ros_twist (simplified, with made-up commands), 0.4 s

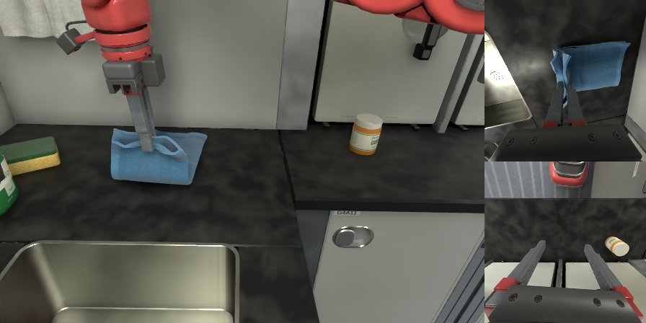R 617 4 177, 0 0 -100, 0 100 0, 80. L 492 589 82, 9 -5 -100, 100 -1 9, 6. Camera 58 408 324, 85 6 -53, 9 -100 3

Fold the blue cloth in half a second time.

right_twist: {linear: {x: 0.001, y: 0.001, z: 0.000}, angular: {x: 0.00, y: 0.00, z: 0.00}}
right_gripper: {position: 0.080}
left_twist: {linear: {x: 0.199, y: -0.001, z: -0.022}, angular: {x: 0.20, y: -0.11, z: 0.03}}
left_gripper: {position: 0.006}
